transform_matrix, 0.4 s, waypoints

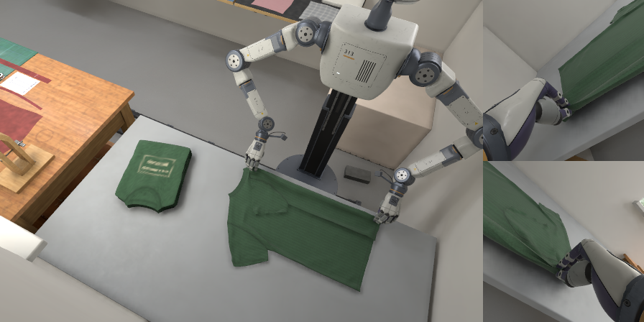R 421 -249 45, 31 3 -95, 95 8 31, 1, tips 14 37 125, 22 52 126, 3 53 127, -13 49 122, -28 49 109. L 402 357 45, 32 -1 -95, -95 2 -32, 0, tips 17 -38 125, 22 -52 126, 9 -51 126, -13 -47 122, -28 -49 109. Base. Camera 1159 -1 1299, -50 -22 -84, -45 89 4
right matrix: -0.088 0.946 0.312 0.421 0.996 0.084 0.026 -0.249 -0.002 0.313 -0.950 0.045; gripper: 0.001; thumb: 0.014 0.037 0.125; index: 0.022 0.052 0.126; middle: 0.003 0.053 0.127; ring: -0.013 0.049 0.122; little: -0.028 0.049 0.109
left matrix: -0.024 -0.949 0.315 0.402 -1.000 0.023 -0.008 0.357 0.000 -0.315 -0.949 0.045; gripper: 0.000; thumb: 0.017 -0.038 0.125; index: 0.022 -0.052 0.126; middle: 0.009 -0.051 0.126; ring: -0.013 -0.047 0.122; little: -0.028 -0.049 0.109
base: 0.000 0.000 0.000

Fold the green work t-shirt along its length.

right matrix: -0.088 0.932 0.351 0.414 0.996 0.083 0.028 -0.249 -0.003 0.352 -0.936 0.033; gripper: 0.000; thumb: 0.021 0.082 0.100; index: 0.018 0.025 0.112; middle: 0.005 0.038 0.118; ring: -0.012 0.048 0.122
left matrix: -0.024 -0.937 0.350 0.394 -1.000 0.022 -0.011 0.356 0.002 -0.350 -0.937 0.032; thumb: 0.021 -0.081 0.100; index: 0.018 -0.025 0.112; middle: 0.005 -0.038 0.118; ring: -0.013 -0.047 0.121
base: 0.000 0.000 0.001
